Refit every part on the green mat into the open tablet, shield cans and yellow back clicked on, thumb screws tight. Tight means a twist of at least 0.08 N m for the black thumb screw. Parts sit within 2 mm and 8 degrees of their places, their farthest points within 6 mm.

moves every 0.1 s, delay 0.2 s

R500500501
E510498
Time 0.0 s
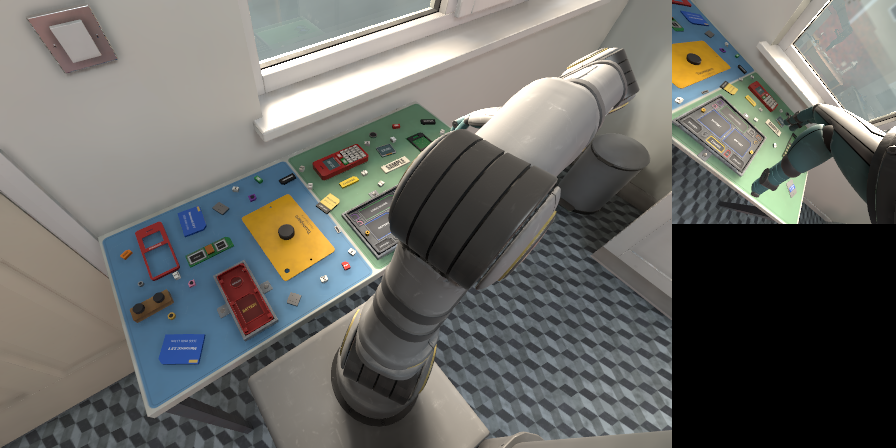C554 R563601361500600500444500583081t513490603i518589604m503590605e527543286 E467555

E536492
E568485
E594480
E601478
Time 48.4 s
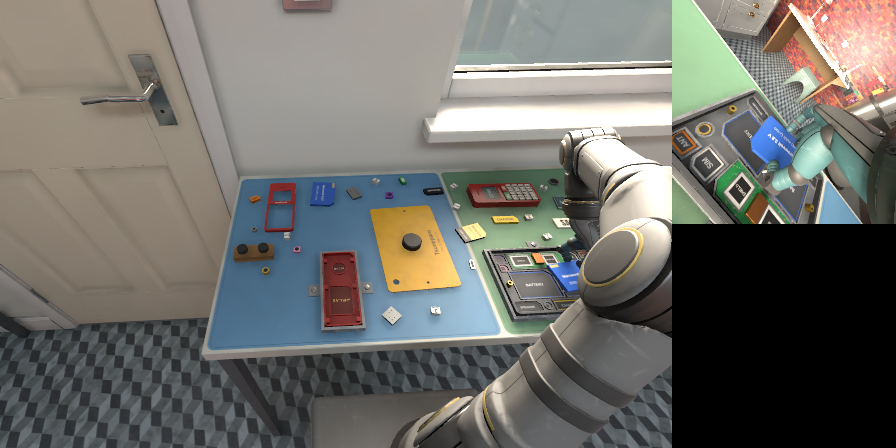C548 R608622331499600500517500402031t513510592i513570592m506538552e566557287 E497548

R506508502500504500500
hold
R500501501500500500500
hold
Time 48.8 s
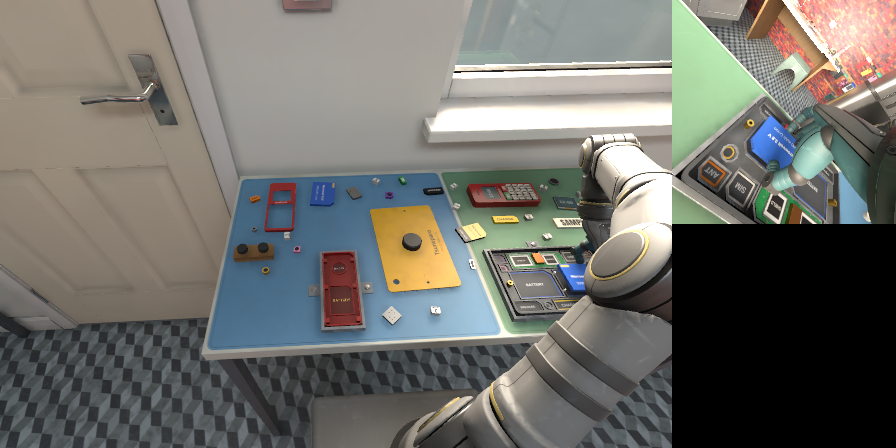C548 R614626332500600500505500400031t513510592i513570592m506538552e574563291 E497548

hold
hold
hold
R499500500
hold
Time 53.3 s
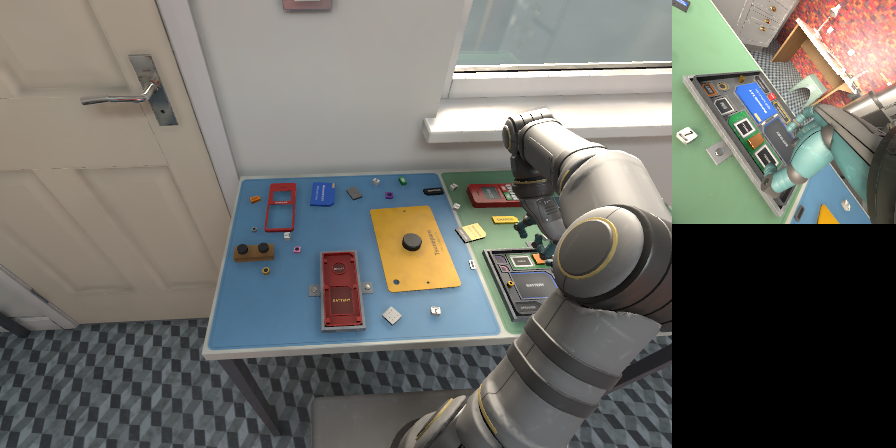C548 R589620344506600502535500406036t513506594i513572594m506537562e562558292 E497548

R433500532503476496500
R433500533503476497500e472504517
R433500532504476497500
R433500532504477497500e468507519
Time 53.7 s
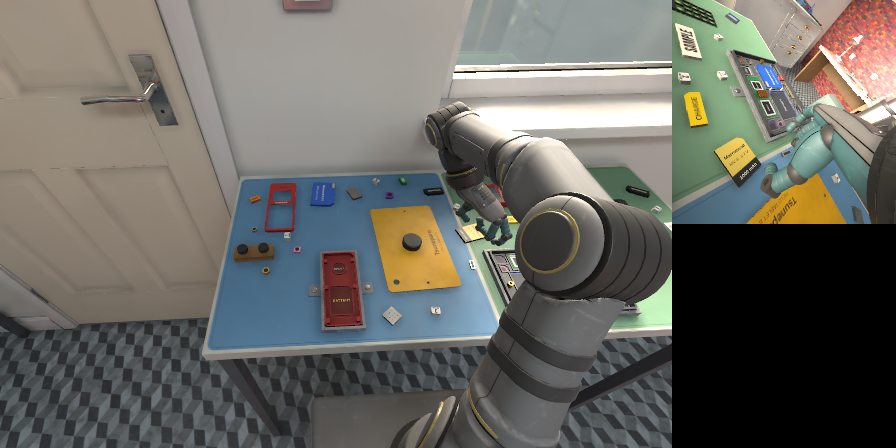C548 R567620355510599506559500419035t513507593i513572594m506537562e555557296 E497548

R433500532504477497500e470510520
R433500532504477498500
R434500532504477498500
R434500532504476498500e465517518
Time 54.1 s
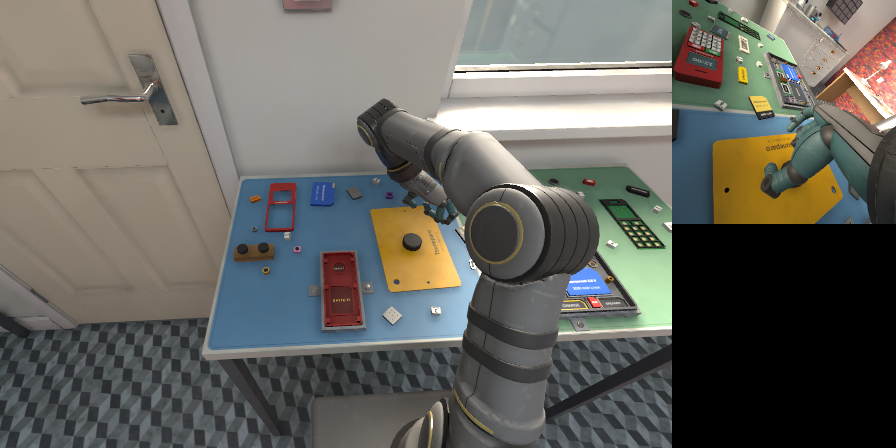C548 R545620367511599513578500438035t513507593i513572594m506537562e545560303 E497548

R434500532505476498500e463520517
R434500532505476499500e462523516
R436501531505477499500e464526516
R439502530505478499500
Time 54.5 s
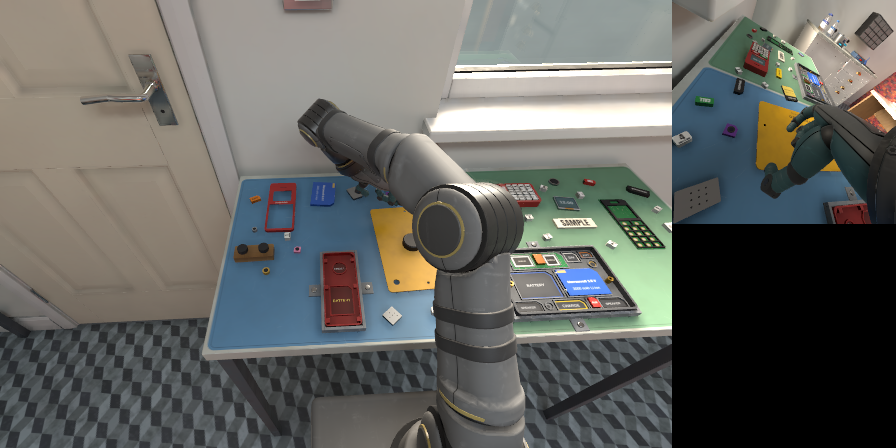C548 R522620378509598520592499461035t513507593i513572594m506537562e534566310 E497548

R448506526505481500500
R459509521504485500500
R474511514503490500500
R486511508
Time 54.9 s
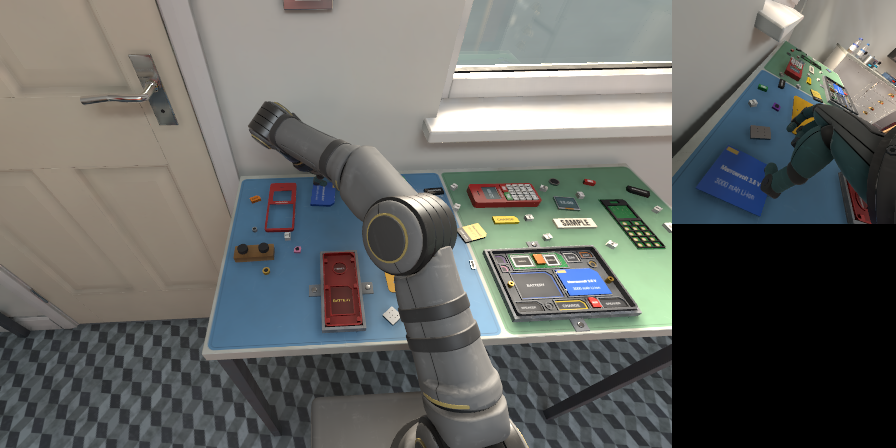C548 R501621388504596527599500486035t513507593i513572594m506537562e522575315 E497548

R495508503
hold
R501501500
hold
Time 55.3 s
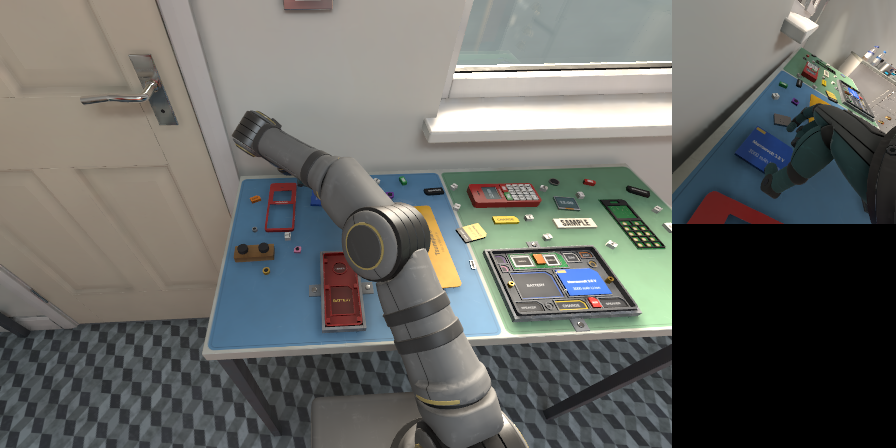C548 R494624391502596529600500495035t513507593i513572594m506537562e517580316 E497548

hold
hold
hold
R502499500
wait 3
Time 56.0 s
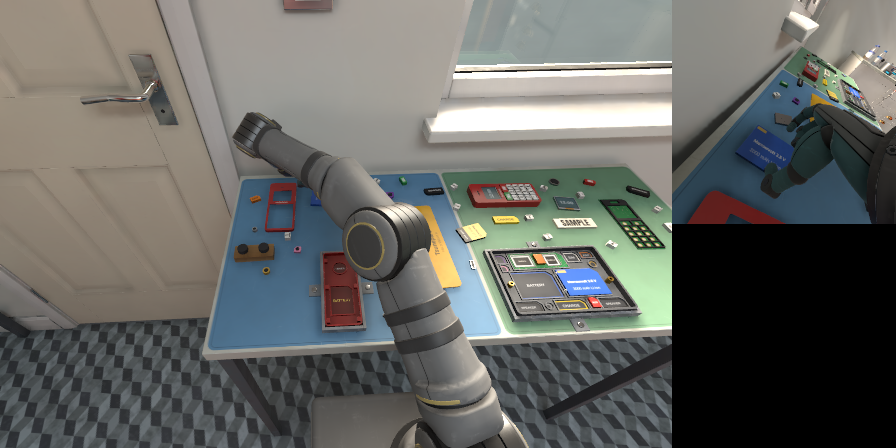C548 R494625391502596530600500495035t513507593i513572594m506537562e517579316 E497548

R501500500t500498503i500502503
R501502501
R501504501
R501505502
R501505502500499501500
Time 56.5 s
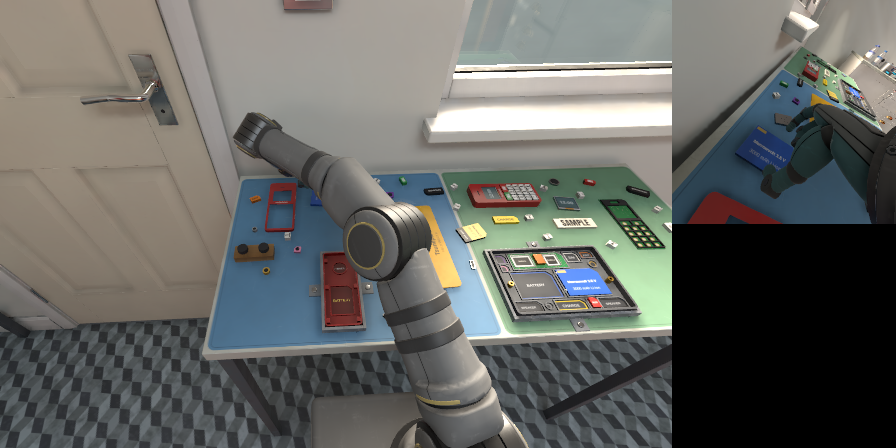C548 R494625392502596529600500495038t513505595i513574597m506537562e517579316 E497548

R501505503
R501505503
R501505502
R501505502
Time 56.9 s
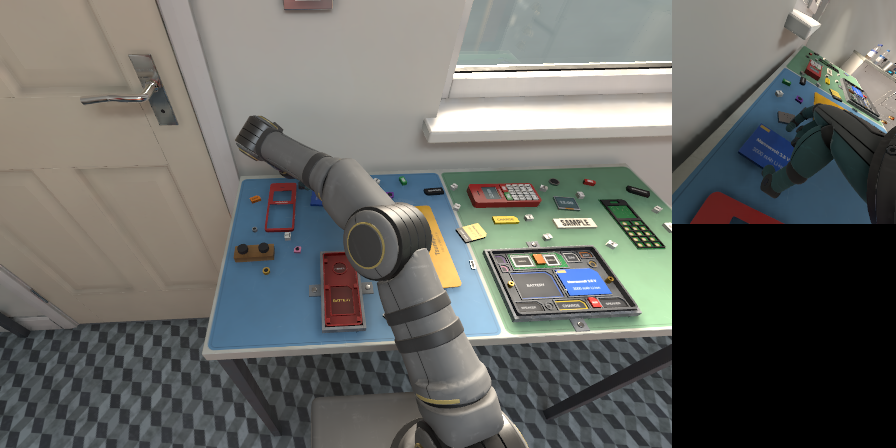C548 R494627392501596529600500495038t513505596i513574597m506537562e518580317 E497548

R501505502
R501506502
R500505502
R500505501
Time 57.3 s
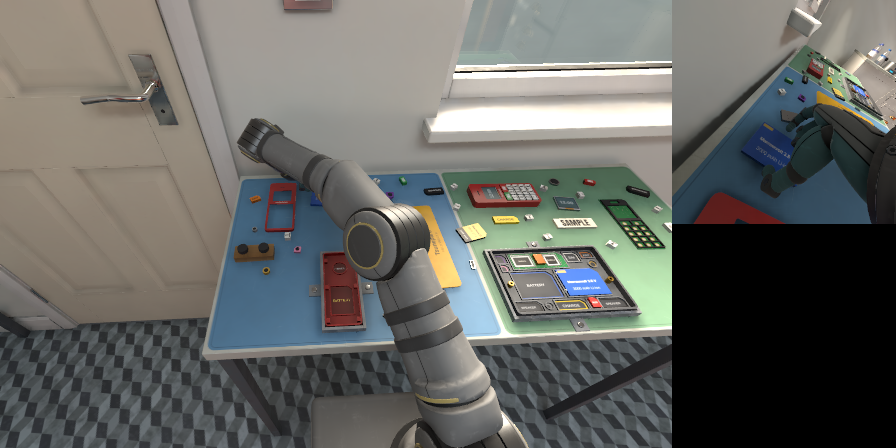C548 R494629393501596529600501495038t513505596i513574597m506537562e517581317 E497548

hold
hold
hold
hold
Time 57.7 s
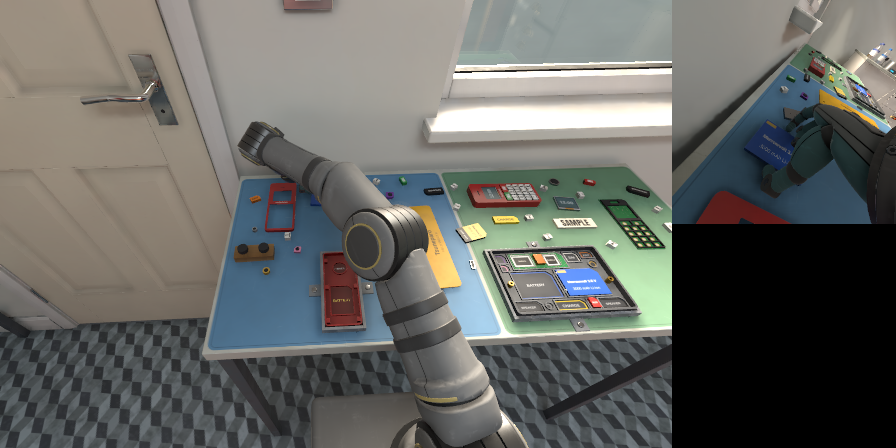C548 R494630393501596529600501496038t513505596i513574597m506537562e517582318 E497548

R501500500t500504495i500495494
R501501500t500505495
R501502500i500496496
R501503500t500505498i500496499
Ri501495500
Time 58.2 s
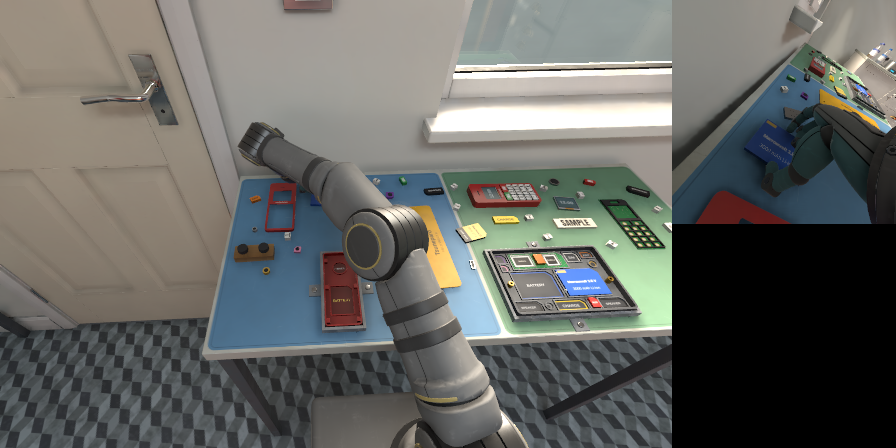C548 R494631393501596529600501496032t513509592i513569592m506537562e517582318 E497548

R501502500499500500500t499501500i500498500
Rt499504500i500495499m500500499
R501502501t499505500i500493499m500500497
Rt499506500
Rt500507499m500500497
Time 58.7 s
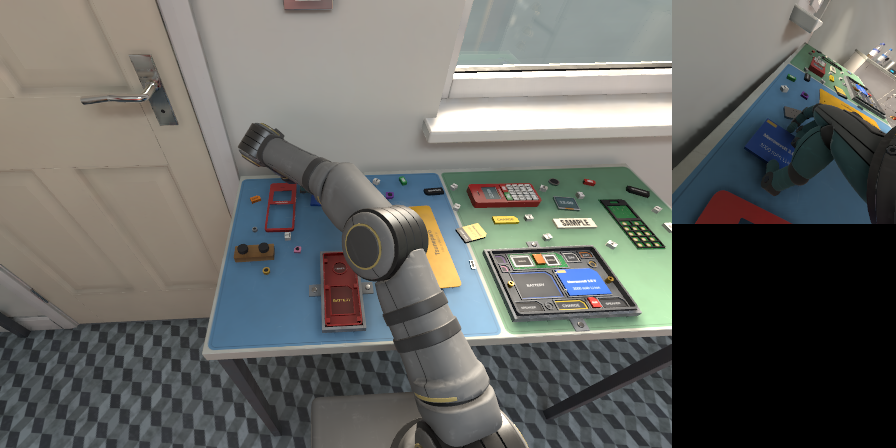C548 R494631394501596529600500496031t514509591i513569591m506537562e517582318 E497548

Rm500500497
hold
hold
R501498500m500500497
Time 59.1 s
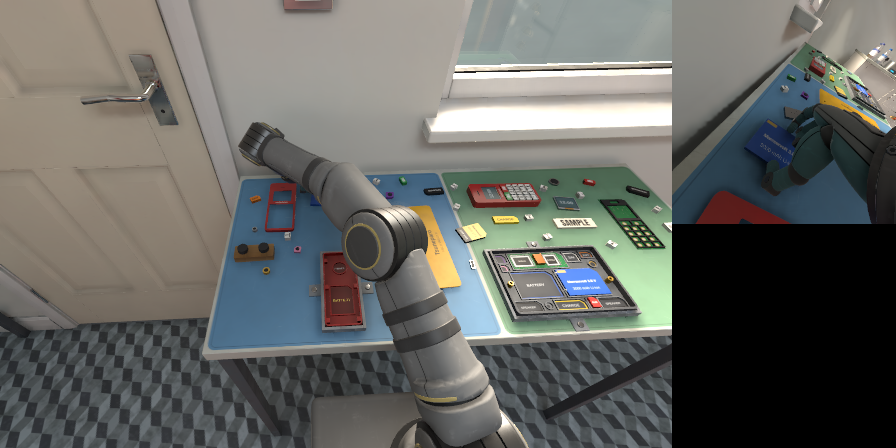C548 R494631394501596529600501496031t514510591i513569591m506537557e517582318 E497548

R502492501500499500500
R508482502500495500500
R517472504500490500500t499506499i501492498m500501498
R535470507500480500500
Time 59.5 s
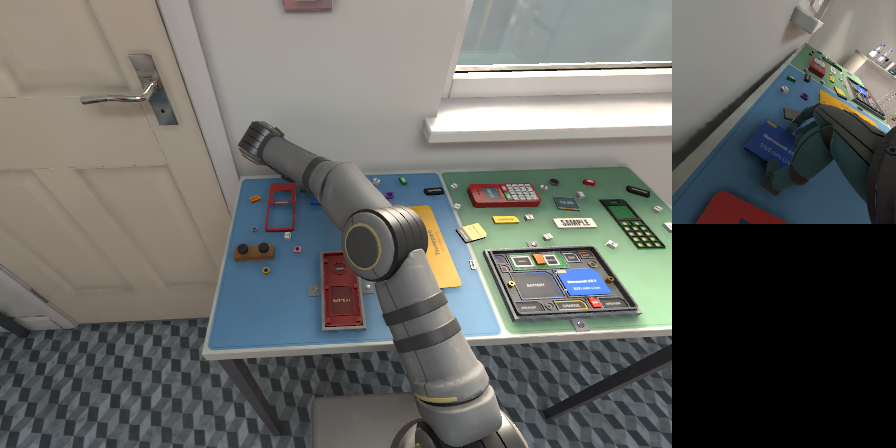C548 R494630394501596529600500496031t514510592i513570592m506537554e517582318 E497548

R553474509500471500500e556450475
R569482506500465500500e565447463
R577490500500463500500
R579496492500464500500
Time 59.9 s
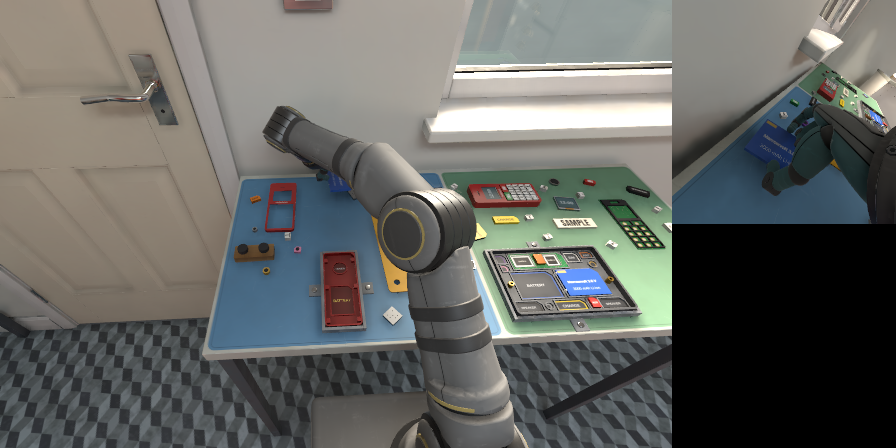C548 R507621396494596528598501520031t513510592i513569592m506538553e527571313 E497548

R579499485500466500500
R578500477500469500500
R576500471500471500500
R570500466500473500500
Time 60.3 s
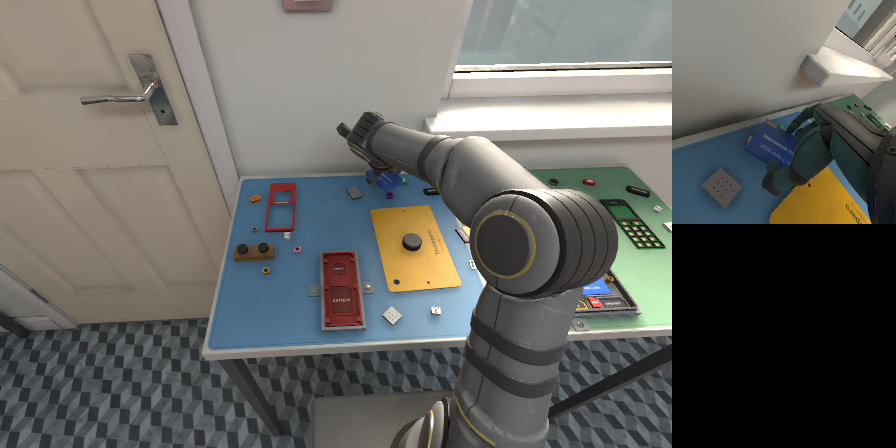C548 R532619394483596523581501558031t513510592i513569592m506538553e545556297 E497548

R564499464500476500500
R558499462501478499500
R554499461501480499500e494494472
R550499459500481499500
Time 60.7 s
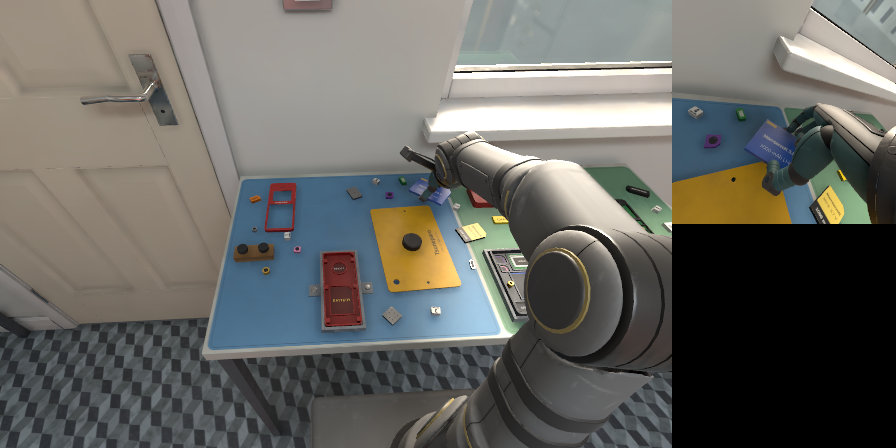C548 R554620382476596516560501580031t513510592i513569592m506538553e548549279 E497548

R547500457500482500500
R544500455500481500500
R541499452501480500500
R542498445501478500500
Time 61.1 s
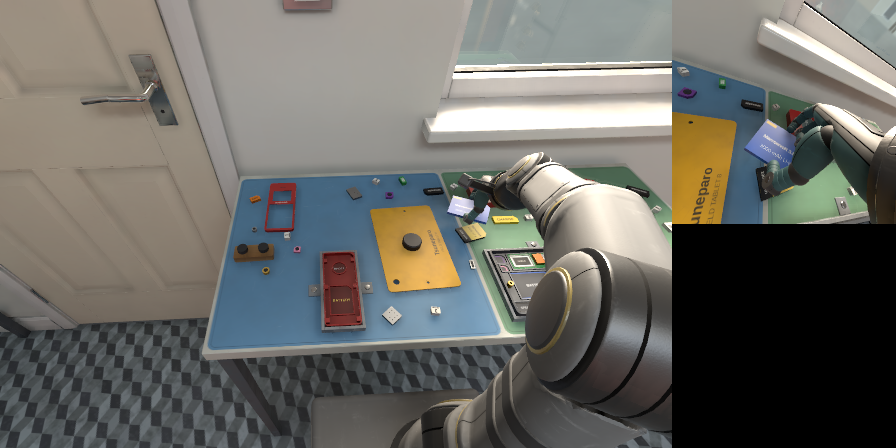C548 R570620368474596511541501591031t513510592i513569592m506538553e544547272 E497548

R540499439501477500500
R537502435501477500500
R531507439500478501500
R524511448500481501500
